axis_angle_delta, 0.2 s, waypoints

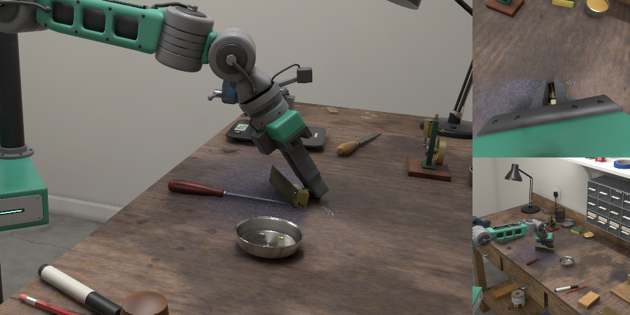R 546 550 24, 25 52 -81, 97 -19 18, 16. Camera 1207 6 338, -82 48 -31, 49 87 6

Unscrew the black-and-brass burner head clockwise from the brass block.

position: -0.2 -0.1 0.0; rotation: -0.24 -0.97 0.08 6.5; gripper: 2.6
